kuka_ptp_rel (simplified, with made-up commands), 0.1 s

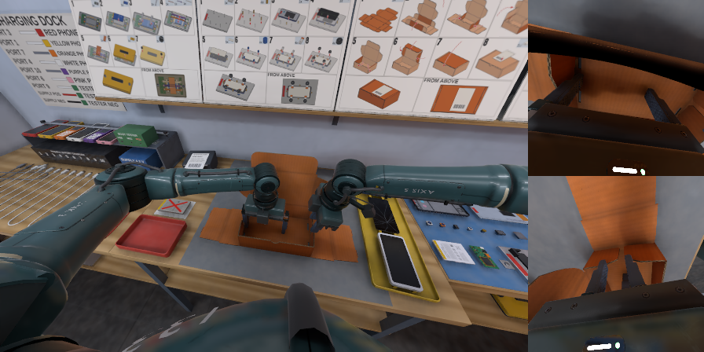R joints 93 33 -108 107 -98 63 -17, 444 -78 68, 13 16 -98, -99 -3 -13, 32. L joints 70 26 -88 96 71 -86 70, 438 71 18, 1 1 -100, -1 -100 -1, 110. Torso joints 395. Base. Camera 112 15 512, 75 14 -65, 18 -98 0

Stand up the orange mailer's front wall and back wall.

R: PTP_REL {A1 0.08, A2 0.24, A3 -0.85, A4 1.40, A5 -2.82, A6 -0.83, A7 2.58}
R: GRIP(33.6)
L: PTP_REL {A1 1.50, A2 0.89, A3 0.27, A4 1.09, A5 1.66, A6 -0.60, A7 0.34}
L: GRIP(70.7)
SET_torso({t1 1.5})
